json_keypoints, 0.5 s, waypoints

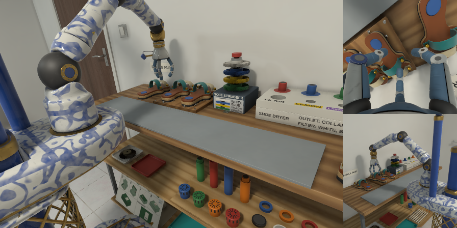R 607 133 129, 1 0 -100, 87 50 1, 59, tips 0 -38 147, 32 19 146, -32 18 147. Base. Camera -159 -640 370, 66 64 -40, 66 -74 -10
{"arm": {"points": [606.0, 133.2, 249.4, 573.4, 113.3, 129.0, 641.5, 152.6, 129.8], "thumb": [0.0, -37.9, 146.5], "index": [32.0, 18.5, 146.4], "middle": [-32.0, 18.5, 146.6]}, "base": [0.0, 0.0, 0.000]}

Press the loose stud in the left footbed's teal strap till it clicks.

{"arm": {"points": [505.2, 161.6, 297.5, 471.1, 141.5, 177.3, 540.5, 181.4, 177.6], "thumb": [0.0, -38.3, 146.5], "index": [32.7, 19.1, 146.2], "middle": [-32.7, 18.7, 146.1]}}
